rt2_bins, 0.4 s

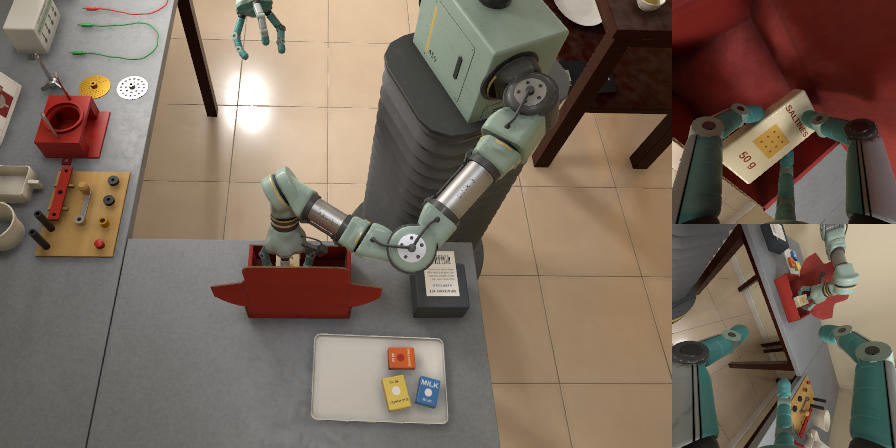R 434 -280 274, 11 88 -47, 87 14 48, 89, tips 0 -53 147, 45 26 147, -45 26 147. L 575 233 95, 16 39 -91, 35 84 42, 53, tips 0 31 145, 33 -15 146, -33 -15 146. Base. Camera 697 699 1236, -21 -42 -88, -92 39 4

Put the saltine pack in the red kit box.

0 128 128 128 128 128 128 95 128 128 128 128 128 128 128 128 128 129 128 93 128 128 128 186 128 128 128 128 128 128 128 128 128 128 128 128
